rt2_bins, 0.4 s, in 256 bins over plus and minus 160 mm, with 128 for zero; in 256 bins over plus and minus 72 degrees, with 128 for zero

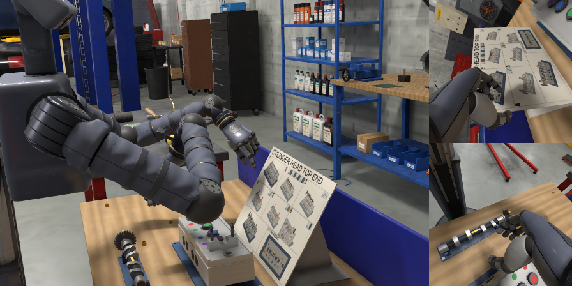R 308 10 986, -15 -30 -94, -57 81 -17, 46, tips 15 16 124, 21 77 125, 4 77 125, -12 78 122, -27 80 109. L 638 179 1004, 40 -3 -92, -12 99 -8, 25, tips 15 -19 124, 16 -75 126, 6 -43 74, -10 -40 66, -22 -40 59. Base. Camera 53 -1274 1452, 30 92 -23, 95 -32 -5

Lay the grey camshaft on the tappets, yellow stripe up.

0 105 138 110 135 122 157 135 128 128 128 128 128 128 128 128 128 128 128 128 128 128 128 128 128 128 128 128 128 189 128 128 128 128 128 128 128 128 128 128 128 128 128 128 128 128 128 128
